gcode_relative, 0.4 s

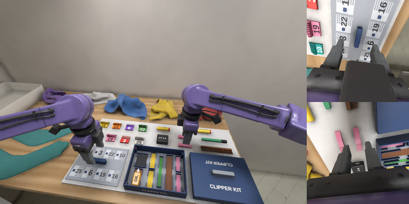R 494 -167 67, 0 0 -100, -98 20 0, 32. L 438 188 81, 0 0 -100, -98 19 0, 60. Base. Camera 137 -6 521, 80 -5 -59, -6 -100 0

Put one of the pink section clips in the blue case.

T1 G91 G1 X0.2 Y-1.1 Z-34.5 A0.1 B0.0 C-0.7 S25.1
